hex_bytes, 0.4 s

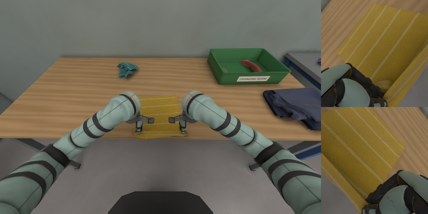R 98 479 259, 2 93 -37, -3 37 93, 0, tips 14 31 106, 19 42 105, 7 42 106. L -93 480 258, -2 93 -37, -3 -37 -93, 0, tips 14 -31 105, 18 -42 106, 5 -41 105. Base. Head 0 42. Camera 543, 0 77 63, 100 0 0

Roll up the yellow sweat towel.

7FC90384CB2080A80DFFF8008008008008008008008008007F57028484E28007F4FFF800800800800800800800800800800800800800800
